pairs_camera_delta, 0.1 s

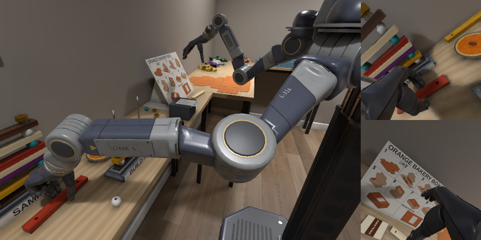R 76 -356 1076, -10 86 50, -91 -28 31, 96, tips 15 -12 123, 21 106 124, 4 106 125, -13 107 122, -28 104 102. L -308 193 483, -2 90 45, 95 16 -27, 36, tips 15 -21 125, 24 -73 126, 6 -72 125, -10 -40 66, -22 -39 60. Base. Camera 412, 2 -90 -44

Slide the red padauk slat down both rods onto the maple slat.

R: position x=+0 y=+0 z=+0 thumb thumb_x=+0 thumb_y=+0 thumb_z=+0 index index_x=+0 index_y=+0 index_z=+0 middle middle_x=+0 middle_y=+0 middle_z=+0 ring ring_x=+0 ring_y=+0 ring_z=+0 | L: position x=+0 y=+4 z=+1 rotation rx=+0.0 ry=+0.0 rz=+0.1 grip=+1 thumb thumb_x=+0 thumb_y=+0 thumb_z=+0 index index_x=+0 index_y=+0 index_z=+0 middle middle_x=+0 middle_y=+0 middle_z=+0 ring ring_x=+0 ring_y=+0 ring_z=+0 little little_x=+0 little_y=+0 little_z=+0 | base forward=+0 left=+0 turn_left=+0.0
